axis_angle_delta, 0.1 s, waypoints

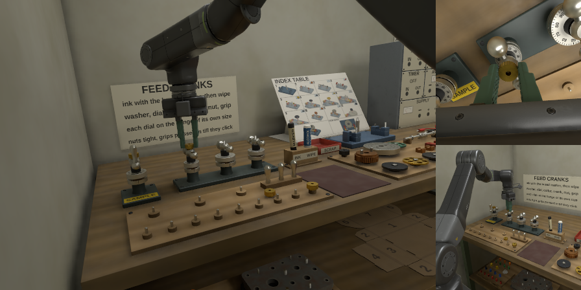R 712 254 978, 0 0 -100, -38 -93 0, 24. Camera 19 415 1129, 92 -32 -22, -35 -93 -8

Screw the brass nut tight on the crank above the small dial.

position: 0.1 0.0 0.1; rotation: 0.00 0.00 -1.00 51.6; gripper: 1.4
